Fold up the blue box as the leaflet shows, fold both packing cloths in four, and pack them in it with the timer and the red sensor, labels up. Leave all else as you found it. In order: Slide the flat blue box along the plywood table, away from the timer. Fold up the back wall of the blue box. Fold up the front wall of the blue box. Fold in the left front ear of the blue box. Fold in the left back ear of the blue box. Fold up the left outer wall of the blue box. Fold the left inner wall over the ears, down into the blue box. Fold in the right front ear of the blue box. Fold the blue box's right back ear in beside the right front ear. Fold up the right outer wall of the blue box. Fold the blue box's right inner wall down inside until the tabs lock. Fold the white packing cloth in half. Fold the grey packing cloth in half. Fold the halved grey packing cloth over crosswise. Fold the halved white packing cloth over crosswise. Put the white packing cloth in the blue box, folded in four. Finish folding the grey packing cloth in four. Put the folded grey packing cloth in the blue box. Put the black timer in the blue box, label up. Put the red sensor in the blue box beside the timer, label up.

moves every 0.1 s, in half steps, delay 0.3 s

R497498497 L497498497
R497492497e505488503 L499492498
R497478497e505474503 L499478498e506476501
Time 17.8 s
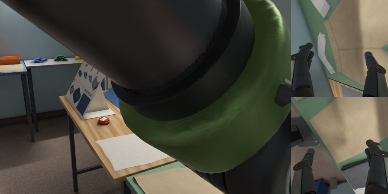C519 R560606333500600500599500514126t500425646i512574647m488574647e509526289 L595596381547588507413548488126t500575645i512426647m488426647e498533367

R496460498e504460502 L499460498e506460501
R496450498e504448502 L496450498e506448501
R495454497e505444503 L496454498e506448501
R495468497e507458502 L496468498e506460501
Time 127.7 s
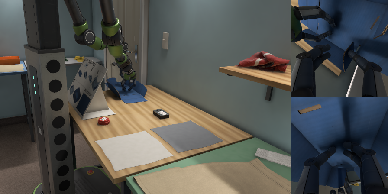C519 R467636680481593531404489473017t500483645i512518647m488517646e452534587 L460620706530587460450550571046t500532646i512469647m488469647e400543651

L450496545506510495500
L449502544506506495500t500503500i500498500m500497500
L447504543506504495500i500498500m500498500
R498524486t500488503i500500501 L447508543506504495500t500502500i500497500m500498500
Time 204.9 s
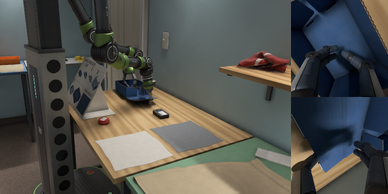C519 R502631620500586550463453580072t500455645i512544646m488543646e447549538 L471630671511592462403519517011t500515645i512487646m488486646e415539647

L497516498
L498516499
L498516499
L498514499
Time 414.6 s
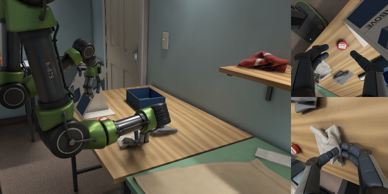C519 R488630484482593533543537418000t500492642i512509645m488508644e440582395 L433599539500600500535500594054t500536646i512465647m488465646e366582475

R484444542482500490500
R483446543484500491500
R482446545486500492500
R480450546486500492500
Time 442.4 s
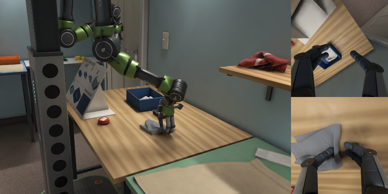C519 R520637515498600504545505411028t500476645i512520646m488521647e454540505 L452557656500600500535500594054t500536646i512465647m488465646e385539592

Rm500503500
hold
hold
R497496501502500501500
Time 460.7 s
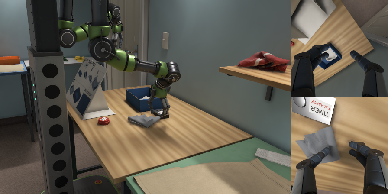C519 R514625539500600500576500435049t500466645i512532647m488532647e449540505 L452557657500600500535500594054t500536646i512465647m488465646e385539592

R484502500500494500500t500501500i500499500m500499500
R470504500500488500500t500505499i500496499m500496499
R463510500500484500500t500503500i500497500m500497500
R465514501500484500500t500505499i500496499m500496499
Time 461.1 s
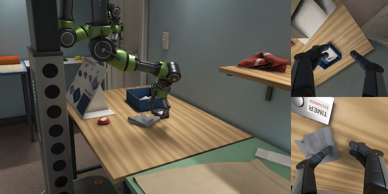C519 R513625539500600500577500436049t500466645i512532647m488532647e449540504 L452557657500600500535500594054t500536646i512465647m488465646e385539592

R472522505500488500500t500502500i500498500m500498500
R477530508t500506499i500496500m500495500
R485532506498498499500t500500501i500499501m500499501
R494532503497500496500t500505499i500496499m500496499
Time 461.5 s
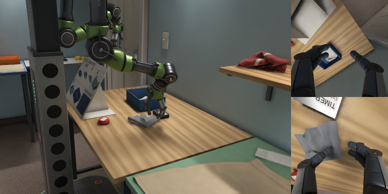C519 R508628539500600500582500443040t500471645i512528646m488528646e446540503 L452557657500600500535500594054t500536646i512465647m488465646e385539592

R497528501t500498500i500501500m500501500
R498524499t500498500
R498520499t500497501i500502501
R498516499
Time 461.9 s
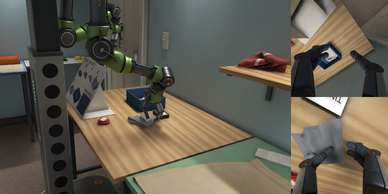C519 R506634540501600498582498444035t500474645i512526646m488526646e447540504 L452557657500600500535500594054t500536646i512465647m488465646e385539592

R498512499
R498508499
hold
R498504499499500497500
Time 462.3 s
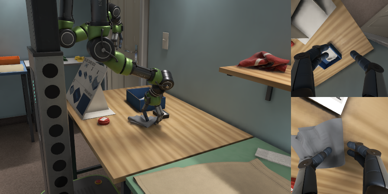C519 R506636540502600498582498444038t500472645i512527647m488527646e448540504 L452557657500600500535500594054t500536646i512465647m488465646e385539592

R497504501t500504499i500496499m500497500
R495504502t500503500i500496500
R494504503t500503500i500497500
R492502502t500510497i500492498m500493498
R492502502t500503501i500496500m500496500
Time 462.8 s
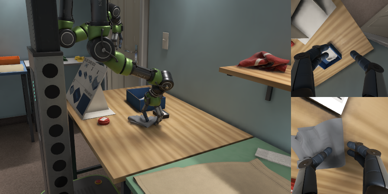C519 R506637540502600499583497444035t500473645i512526646m488526646e448540504 L452557657500600500535500594054t500536646i512465647m488465646e385539592

R494502503499500497500t500502502i500496501m500497501
R494500503t500500502i500497501m500498501
R491502504t500502501i500495500m500496500
R491504504498500499500t500503501m500495500
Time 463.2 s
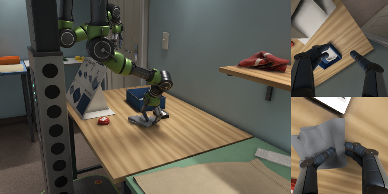C519 R505637541502600498582497444024t500480644i512520646m488521646e447540504 L452557657500600500535500594054t500536646i512465647m488465646e385539592

R491504504496500498500t500503501i500495500
R492502502t500503501i500495500m500496500
R492502502t500502499i500496499m500497499
R494502503502500501500t500511495i500489496m500489496
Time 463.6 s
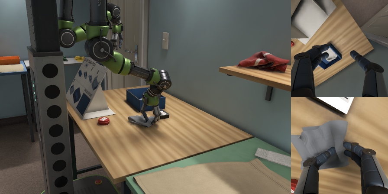C519 R504637542503600498583496444016t500484645i512517647m488517646e447540503 L452557656500600500535500594054t500536646i512465647m488465646e385539592

R495502502t500519490i500483492m500482493
R495500502503500504500t500519491i500483493m500483493
R495500502503500504500
R495500502503500504500
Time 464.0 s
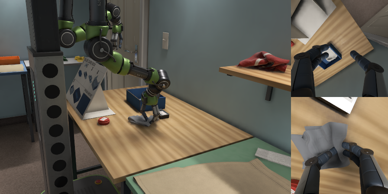C519 R503637543503600497583496444002t500491642i512510645m488511645e446540503 L452557657500600500535500594054t500536646i512465647m488465646e385539592

R496500500t500516492m500486494
R496500500503500504500
R498500499
hold
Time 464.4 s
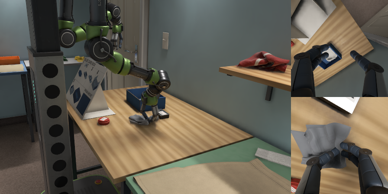C519 R502637543501600499583498444000t500493642i512509645m488509644e447540503 L452557657500600500535500594054t500536646i512465647m488465646e385539592

Ri500485493
R498500499
hold
hold
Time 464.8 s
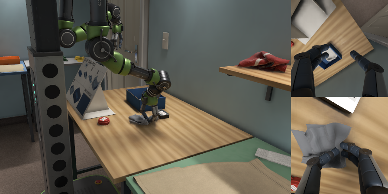C519 R502637543500600499583500444000t500493642i512509645m488509644e447540503 L452557657500600500535500594054t500536646i512465647m488465646e385539592

R498486499
R497474501500502500500
R494466503
R490464506500504500500
R484464507500504500500
R484464509501506498500
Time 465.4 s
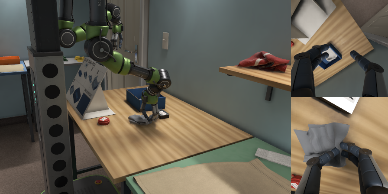C519 R502633543500600499582500443000t500493642i512509645m488509645e445540503 L452557657500600500535500594054t500536646i512465647m488465646e385539592

R482464508500506500500
R484464509500508500500
R485464510500508500500
R484464507500508500500
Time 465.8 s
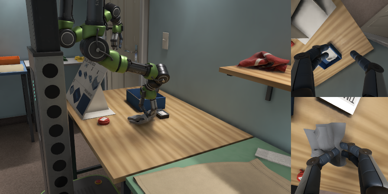C519 R500628545500600499580499441000t500493642i512509645m488509645e441540500 L452557657500600500535500594054t500536646i512465647m488465646e385539592

R486464508502508501500
R484464509502510501500
R484464509500510500500
R484466507500510500500
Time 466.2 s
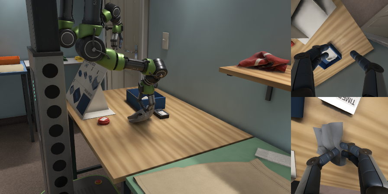C519 R497621546500600499578499437000t500493642i512509645m488509645e438539498 L452557657500600500535500594054t500536646i512465647m488465646e385539592

R490476506
hold
hold
hold
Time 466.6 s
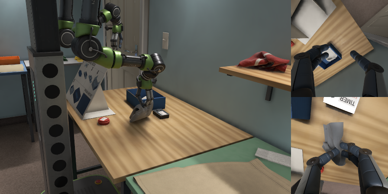C519 R495616548500600499574500433000t500493642i512509645m488509645e435539496 L452557657500600500535500594054t500536646i512465647m488465646e385539592

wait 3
R501474507500508500500
R502448517499516497500
R506434526499522497500
R510436531497524496500
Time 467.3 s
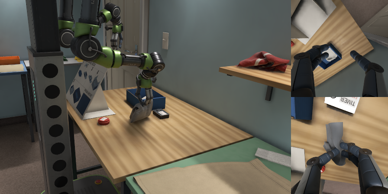C519 R495615548500600500573500432000t500493642i512509645m488509645e435539496 L452557657500600500535500594054t500536646i512465647m488465646e385539592

R518446537496526498500
R526452544496526498500
R536460552496524498500
R543468555496522498500
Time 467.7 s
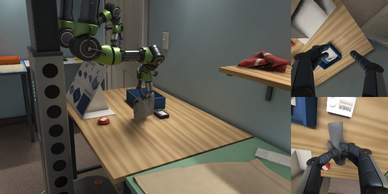C519 R496605553501600498565498424000t500493642i512509645m488510645e435538495 L452557657500600500535500594054t500536646i512465647m488465646e385539592

R543478558496520498500
R543488558496518498500
R543496558496516495500
R543502558496512495500
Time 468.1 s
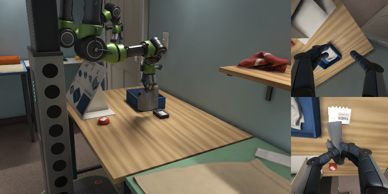C519 R503599561502600496553495415000t500493642i512509645m488510645e443540499 L452557657500600500535500594054t500536646i512465647m488465646e385539592

R543506558496512495500
R543510555495510497500
R531508540
hold
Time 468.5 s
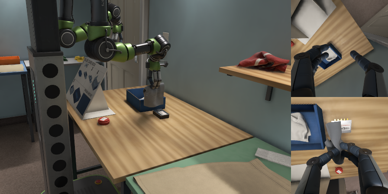C519 R510598571504600492545492411000t500493642i512509645m488510645e452540506 L452557657500600500535500594054t500536646i512465647m488465646e385539592

hold
hold
hold
hold
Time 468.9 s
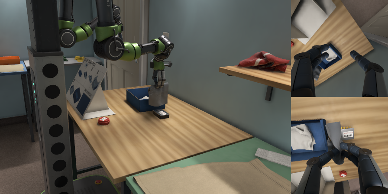C519 R515600578504599490542489410000t500493642i512509645m488510645e456540510 L452557657500600500535500594054t500536646i512465647m488465646e385539592

hold
hold
hold
hold
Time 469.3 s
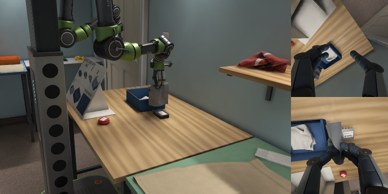C519 R515600578504599490542489410000t500493642i512509645m488510645e456540510 L452557656500600500535500594054t500536646i512465647m488465646e385539592

hold
hold
hold
hold
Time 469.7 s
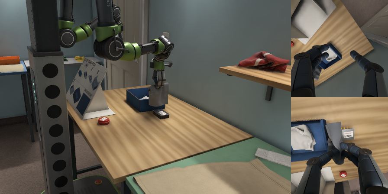C519 R515600578504599490542489410000t500493642i512509645m488510645e456540510 L452557657500600500535500594054t500536646i512465647m488465646e385539592

R492512511496502498500
R485524524493502496500
R477534533491500495500
R475534537491500495500
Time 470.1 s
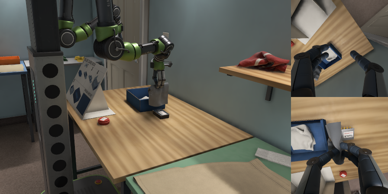C519 R515600578504599490542489410000t500493642i512509645m488510645e456540510 L452557657500600500535500594054t500536646i512465647m488465646e385539592

R474532538491500495500
R475532541489500494500
R475530541489500494500
R474528543489500494500
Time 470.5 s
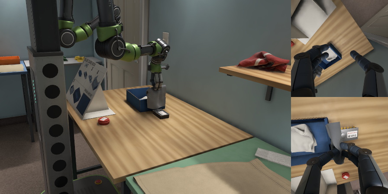C519 R511607585507598483541482411000t500493642i512509645m488510645e458540513 L452557657500600500535500594054t500536646i512465647m488465646e385539592

R476524544489500494500
R477522547489500494500
R475522546489500494500
R475522546491500495500
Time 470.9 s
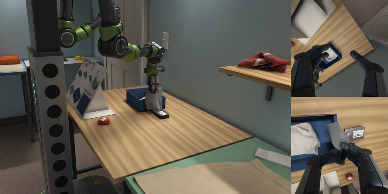C519 R508611591510597477540475412000t500493642i512509645m488510645e460539519 L452557657500600500535500594054t500536646i512465647m488465646e385539592

R476522544491500495500
R478524545491500495500
R476526544490500497500
R480524541491500495500
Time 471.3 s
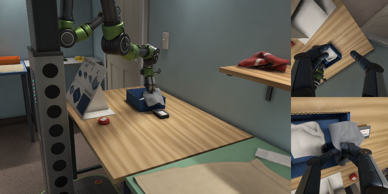C519 R504615599513595471539468414000t500493642i512509645m488510645e463537526 L452557657500600500535500594054t500536646i512465647m488465646e385539592

R485518528
R492508514496500498500
hold
R498498499
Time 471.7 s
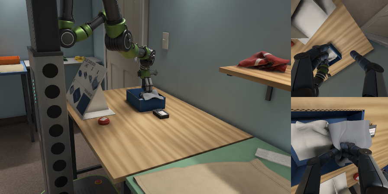C519 R501619606516593466539462416000t500493642i512509645m488510645e465534536 L452557657500600500535500594054t500536646i512465647m488465646e385539592

hold
hold
hold
hold
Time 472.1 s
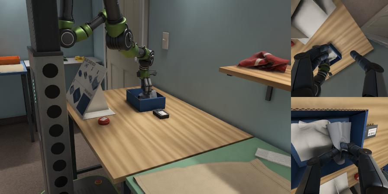C519 R500620607516592465539462416000t500493642i512509645m488510645e465534537 L452557657500600500535500594054t500536646i512465647m488465646e385539592

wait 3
R496508507498500499500
R492516514495500497500
R488522521493500496500
R487522523493500496500
R488524521493500496500
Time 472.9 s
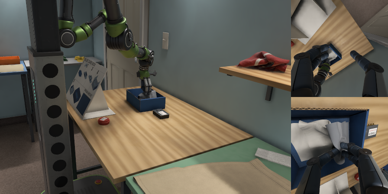C519 R500621608516592464538461416000t500493642i512509645m488510645e465533539 L452557657500600500535500594054t500536646i512465647m488465646e385539592

R488526521495500497500
R489526519495500497500
R491528520
R491530520496500498500
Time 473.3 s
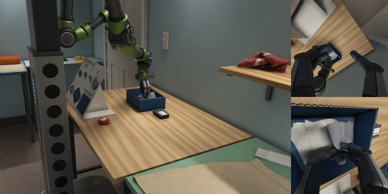C519 R498625612518590460537456418000t500493642i512509645m488510645e467529548 L452557657500600500535500594054t500536646i512465647m488465646e385539592

R491528516496500498500
R493516508
hold
hold
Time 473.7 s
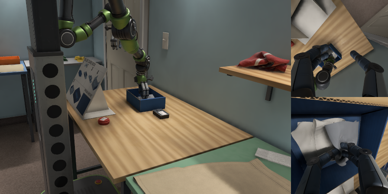C519 R497631616519588457537453420000t500493642i512509645m488510645e470519562 L452557657500600500535500594054t500536646i512465647m488465646e385539592

hold
hold
hold
hold
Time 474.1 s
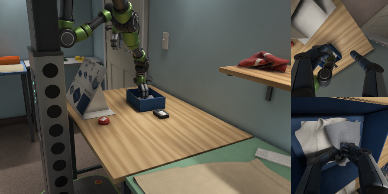C519 R496632616519588457537453420000t500493642i512509645m488510645e472515566 L452557657500600500535500594054t500536646i512465647m488465646e385539592

hold
R499500497t500515493i500486494m500486494
R499500497504500502500t500513493i500487494m500487494
R499500497513500505500t500509496i500491496m500491496
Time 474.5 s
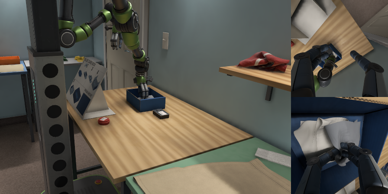C519 R496632616519588457537453420000t500493642i512509645m488510645e472515566 L452557657500600500535500594054t500536646i512465647m488465646e385539592

R498500495520500509500t500498501i500500499m500499500
R498500495527500513500t500491503i500506501m500505501
R496498498531500515500t500489503i500508501m500507501
R496496503534500517500t500488502i500508501m500508501
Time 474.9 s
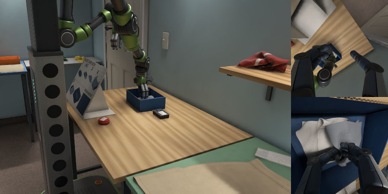C519 R496632616517591462538458417000t500493642i512509645m488510645e470522558 L452557657500600500535500594054t500536646i512465647m488465646e385539592

R496496507537500516500t500494501
R495494509537500516500
R495492509537500516500t500498500i500503500m500503500
R495490509537500516500
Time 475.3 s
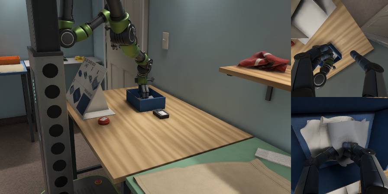C519 R495632618507598482541481411021t500480645i512518646m488518646e468530545 L452557657500600500535500594054t500536646i512465647m488465646e385539592

R494488511535500515500t500498500i500502500m500502500
R494484511529500514500
R494476511522500510500t500497500i500503500m500503500
R496466507t500498500
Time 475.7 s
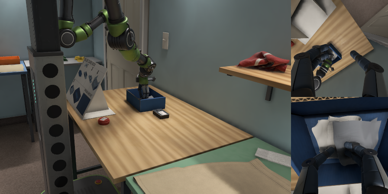C519 R494630620498600503542504409025t500478645i512520646m488521646e467534536 L452557657500600500535500594054t500536646i512465647m488465646e385539592

R495456504t500496500i500504500m500504500
R496444498498500499500i500504500
R500434496495500497500t500496500i500504500m500504500
R501432485491500495500t500497500i500504500m500504500
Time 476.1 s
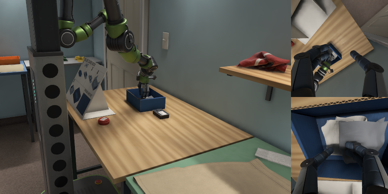C519 R494626622495599510541511410031t500475646i512523646m488523646e466535532 L452557657500600500535500594054t500536646i512465647m488465646e385539592

R503436479491500495500t500496500i500504500m500504500
R505446471490500497500t500496500i500504500m500504500
R506452469490500497500t500496500i500504500m500504500
R508460465492500498500t500496500i500504500m500504500
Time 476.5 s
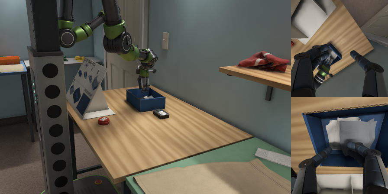C519 R494615620497600507542507409040t500471646i512528646m488528647e463537527 L452557657500600500535500594054t500536646i512465647m488465646e385539592

R509466464493500496500t500496500i500504500m500504500
R511472460495500497500t500496500i500504500m500504500
R511478460495500497500
R509486471m500502500
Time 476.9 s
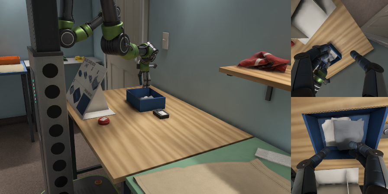C519 R495608615499600502542502409049t500466646i512533646m488532647e461538523 L452557657500600500535500594054t500536646i512465647m488465646e385539592

R504492484
hold
hold
hold
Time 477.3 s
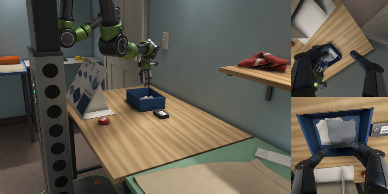C519 R497605609500600500542500409054t500464646i512535646m488535646e460539520 L452557657500600500535500594054t500536646i512465647m488465646e385539592

R513500477t500497500i500503500m500503500
R524500456t500496500i500504500m500504500
R534500439t500495500i500506500m500506500
R534500434i500504500m500504500
R534500434t500495500i500505500m500505500
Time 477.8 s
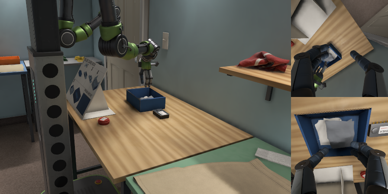C519 R499605607500600500542500409059t500461646i512537646m488537646e460539518 L452557657500600500535500594054t500536646i512465647m488465646e385539592

R533500436
R533502436t500494500i500506500m500506500
R532502438t500496500i500504500m500504500
R533504436t500494500i500506500m500506500
